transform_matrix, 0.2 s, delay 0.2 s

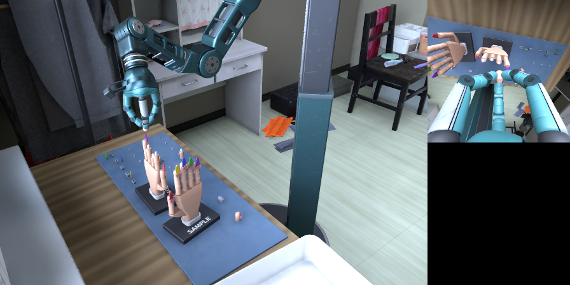R 351 403 275, 0 0 -100, 44 -90 0, 10, tips 0 -11 152, 13 7 152, -12 7 152. Base. Camera -41 1267 783, 19 -82 -53, -98 -20 -4
matrix: 0.896 0.444 -0.003 0.351 0.444 -0.896 -0.001 0.403 -0.003 0.000 -1.000 0.275; gripper: 0.010; thumb: 0.000 -0.011 0.152; index: 0.013 0.007 0.152; middle: -0.012 0.007 0.152
base: 0.000 0.000 0.000

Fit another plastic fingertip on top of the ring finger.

matrix: 0.896 0.445 -0.003 0.351 0.445 -0.896 -0.002 0.403 -0.003 0.000 -1.000 0.240; thumb: 0.000 0.009 0.139; index: -0.014 -0.008 0.132; middle: 0.014 -0.008 0.133
